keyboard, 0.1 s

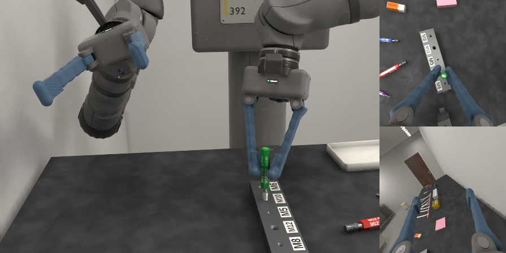R -133 150 608, -8 7 -99, -93 34 10, 124. L 106 343 706, -17 92 -36, -91 0 41, 11. Camera 421, -1 35 94, 100 4 0

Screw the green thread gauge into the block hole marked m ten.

L> i1 e10 x11
